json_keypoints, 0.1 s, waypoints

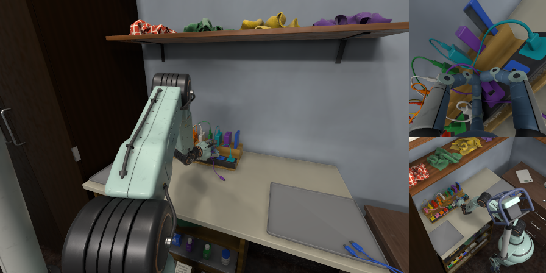R 709 115 82, 93 -20 -30, -33 -17 -93, 2, tips 0 -2 134, 13 5 134, -10 3 132. Base. Camera -150 -185 551, 85 35 -40, 38 -93 0
{"arm": {"points": [596.6, 138.9, 118.4, 712.2, 116.9, 92.5, 704.9, 113.2, 72.4], "thumb": [0.0, -2.4, 134.0], "index": [13.1, 5.1, 133.6], "middle": [-9.6, 3.4, 132.3]}, "base": [0.0, 0.0, 0.000]}

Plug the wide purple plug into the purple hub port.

{"arm": {"points": [596.4, 138.0, 118.4, 711.9, 116.8, 91.7, 705.2, 113.3, 73.2], "thumb": [0.0, 4.4, 128.3], "index": [2.1, 1.1, 126.6], "middle": [-1.6, 0.4, 127.3]}, "base": [0.0, -0.7, 0.000]}
